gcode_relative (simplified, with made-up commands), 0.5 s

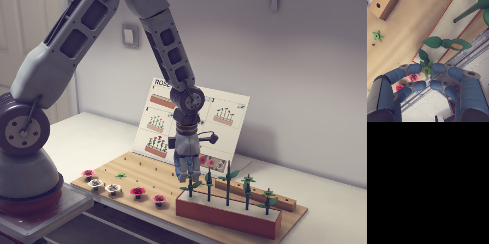R 618 -211 125, 0 1 -100, -69 -73 -1, 16, tips 19 -18 131, 18 15 131, -18 11 130, -18 -11 130. Base. Camera -416 -927 802, 76 53 -37, 57 -82 0

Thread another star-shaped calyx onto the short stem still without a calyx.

G91 G1 X0.0 Y0.0 Z0.0 A0.0 B0.0 C0.0 S17.3
M100 (thumb) 0.0 -3.1 1.9
M100 (index) 1.0 4.9 1.6
M100 (middle) 0.0 1.4 0.0
